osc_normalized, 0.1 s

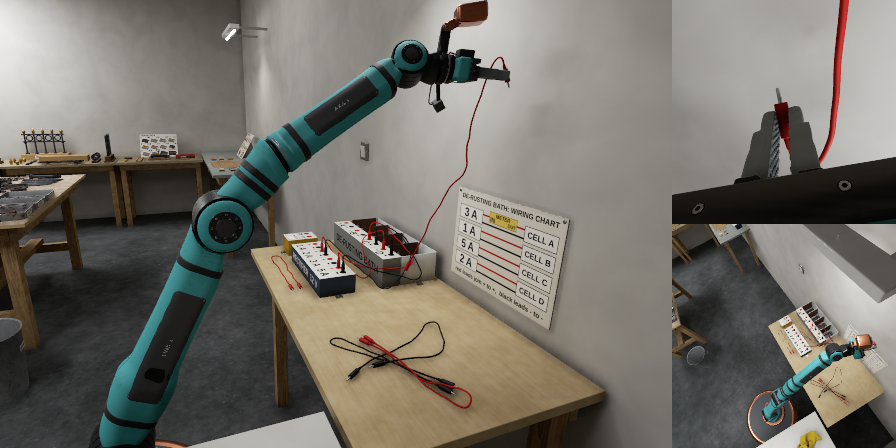R 937 -241 688, 85 -52 -9, 52 85 0, 10. Camera 76 -890 619, 51 81 -28, 85 -53 1

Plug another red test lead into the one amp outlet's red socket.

[0.000, 0.000, 0.000, 0.000, 0.000, 0.000, 1.00]
